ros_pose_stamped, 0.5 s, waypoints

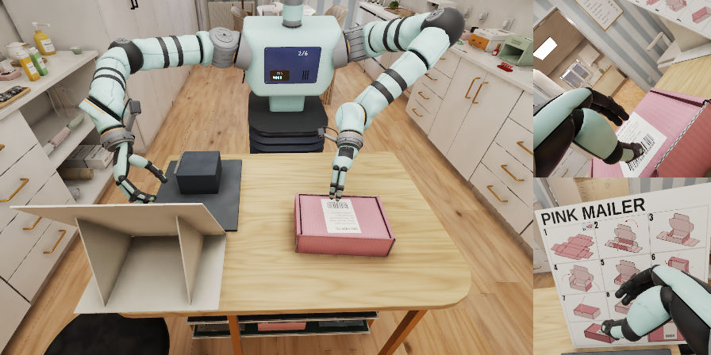R 640 -336 173, 10 75 -65, 91 -33 -25, 34, tips 12 16 104, 18 63 105, 3 63 105. L 590 67 105, 37 -13 -92, -88 27 -39, 36, tips 12 -16 104, 18 -63 106, 4 -65 106. Base. Camera 1085 -114 565, -77 2 -64, 3 100 0
right_pose: {position: {x: 0.6397, y: -0.3357, z: 0.1730}, orientation: {x: -0.772, y: -0.480, z: -0.263, w: 0.323}}
right_gripper: {position: 0.0339}
right_thumb: {thumb_x: 0.0124, thumb_y: 0.0161, thumb_z: 0.1044}
right_index: {index_x: 0.0180, index_y: 0.0628, index_z: 0.1051}
right_middle: {middle_x: 0.0030, middle_y: 0.0625, middle_z: 0.1053}
left_pose: {position: {x: 0.5897, y: 0.0675, z: 0.1048}, orientation: {x: -0.580, y: 0.789, z: -0.167, w: 0.111}}
left_gripper: {position: 0.0362}
left_thumb: {thumb_x: 0.0125, thumb_y: -0.0155, thumb_z: 0.1043}
left_index: {index_x: 0.0179, index_y: -0.0632, index_z: 0.1055}
left_middle: {middle_x: 0.0037, middle_y: -0.0654, middle_z: 0.1062}
base: {forward: 0.0000, left: 0.0000, turn_left: 0.000}

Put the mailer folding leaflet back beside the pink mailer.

right_pose: {position: {x: 0.6392, y: -0.3365, z: 0.1720}, orientation: {x: -0.772, y: -0.480, z: -0.263, w: 0.323}}
right_gripper: {position: 0.0340}
right_thumb: {thumb_x: 0.0125, thumb_y: 0.0160, thumb_z: 0.1044}
left_pose: {position: {x: 0.6891, y: 0.0481, z: 0.1457}, orientation: {x: -0.772, y: 0.594, z: -0.224, w: 0.049}}
left_gripper: {position: 0.0336}
left_thumb: {thumb_x: 0.0125, thumb_y: -0.0165, thumb_z: 0.1043}
left_index: {index_x: 0.0179, index_y: -0.0625, index_z: 0.1055}
left_middle: {middle_x: 0.0036, middle_y: -0.0629, middle_z: 0.1054}
base: {forward: -0.0003, left: 0.0000, turn_left: 0.000}
